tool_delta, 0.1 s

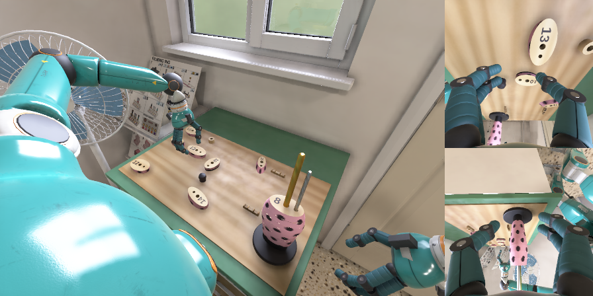R 261 442 177, -46 83 31, -56 0 -83, 64, tips 0 -41 145, 12 40 147, -12 40 147. L -124 472 606, 19 97 -14, 62 -1 78, 57, tips 0 37 145, 12 -37 146, -12 -37 147. Base. Camera 564, -1 63 78, 100 1 0

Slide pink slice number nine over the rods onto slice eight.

R500500500500500500501m500500500 L561518502500505501501t500500500i500500500m500500500 B500500500
